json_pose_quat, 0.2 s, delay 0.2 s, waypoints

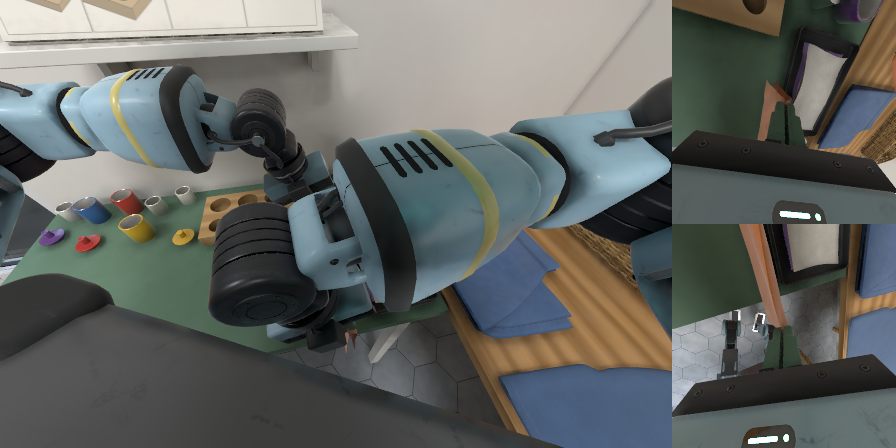R 285 32 150, 15 -30 -94, 44 -84 34, 2. L 487 136 150, 15 -31 -94, 43 -84 34, 2. Base. Head 15 50. Camera 185 20 494, 62 17 -77, 26 -97 0
{"right": {"position": [0.285, 0.032, 0.150], "rotation": [0.166, 0.957, 0.234, 0.039], "gripper": 0.002}, "left": {"position": [0.487, 0.136, 0.150], "rotation": [0.169, 0.957, 0.231, 0.039], "gripper": 0.002}, "base": [0.000, 0.000, 0.000], "head": [0.260, 0.873]}

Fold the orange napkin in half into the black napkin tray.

{"right": {"position": [0.294, 0.019, 0.150], "rotation": [0.165, 0.957, 0.234, 0.039], "gripper": 0.000}, "left": {"position": [0.496, 0.123, 0.150], "rotation": [0.168, 0.958, 0.231, 0.039], "gripper": 0.001}, "base": [0.000, 0.001, 0.000], "head": [0.263, 0.873]}
